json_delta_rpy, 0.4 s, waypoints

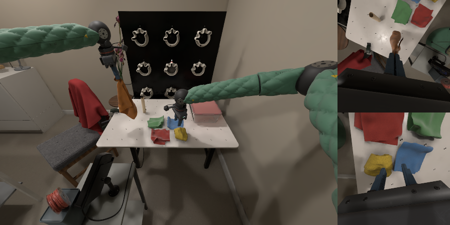R 770 -32 102, 15 7 -99, 89 42 17, 41. L 806 314 390, 12 -9 -99, -96 -26 -9, 2. Base. Head 2 36. Camera 152 6 637, 80 3 -60, 4 -100 0

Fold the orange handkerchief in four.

{"right": {"position": {"x": 0.0, "y": -0.3, "z": 0.0}, "rotation": {"roll": 0.1, "pitch": 0.0, "yaw": 0.0}}, "left": {"position": {"x": -0.1, "y": 0.0, "z": 0.0}, "grip": 0.03}, "head": {"pan": -0.1, "tilt": -0.1}}
